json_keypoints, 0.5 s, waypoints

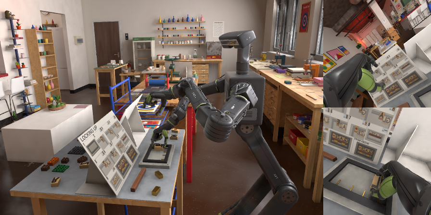R 473 12 50, 5 39 -92, 100 1 5, 29, tips 14 17 124, 15 76 125, 6 45 62, -10 43 56, -22 41 51. L 472 200 322, 49 -4 -87, -87 8 -49, 37, tips 15 -11 124, 15 -82 126, 6 -43 74, -10 -40 66, -21 -39 59. Base. Camera 229 1373 657, 15 -95 -26, -99 -15 -2
{"right": {"points": [467.6, -34.7, 160.2, 448.7, 12.1, 48.7, 497.4, 12.5, 51.2], "thumb": [14.2, 16.5, 124.1], "index": [14.7, 75.9, 125.3], "middle": [6.4, 44.7, 62.3], "ring": [-10.3, 43.1, 56.0], "little": [-21.8, 41.4, 51.2]}, "left": {"points": [413.4, 204.5, 426.5, 447.4, 202.2, 308.0, 496.5, 197.8, 335.7], "thumb": [15.0, -11.1, 124.5], "index": [15.1, -82.0, 125.6], "middle": [6.3, -43.2, 73.9], "ring": [-9.7, -39.9, 65.7], "little": [-21.0, -39.0, 59.4]}, "base": [0.0, 0.0, 0.000]}

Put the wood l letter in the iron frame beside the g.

{"right": {"points": [467.9, -37.6, 154.3, 456.8, 9.3, 43.2, 490.1, 9.5, 45.0], "thumb": [15.2, 29.5, 122.2], "index": [16.8, 62.9, 123.3], "middle": [6.4, 44.7, 62.2], "ring": [-10.5, 43.5, 55.9], "little": [-21.4, 41.3, 51.2]}, "left": {"points": [413.1, 204.5, 426.5, 447.4, 202.3, 308.2, 496.2, 197.9, 335.8], "thumb": [15.1, -11.0, 124.5], "index": [14.9, -82.5, 125.6], "middle": [6.3, -43.6, 73.4], "ring": [-9.8, -40.8, 65.1], "little": [-20.8, -38.9, 59.4]}}
